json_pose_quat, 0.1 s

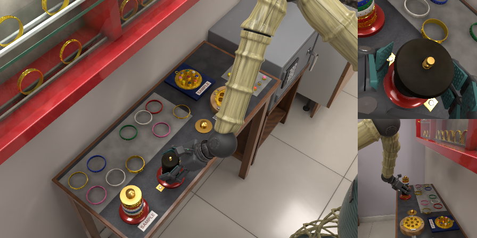R 727 10 60, 68 17 -72, 25 -97 1, 80. Base. Camera 480 608 1193, 20 -56 -80, -94 -34 0
{"arm": {"position": [0.727, 0.010, 0.060], "rotation": [0.045, -0.919, -0.118, -0.374], "gripper": 0.080}, "base": [0.000, 0.000, 0.000]}

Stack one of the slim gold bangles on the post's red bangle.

{"arm": {"position": [0.726, 0.010, 0.097], "rotation": [0.041, -0.921, -0.111, -0.370]}}
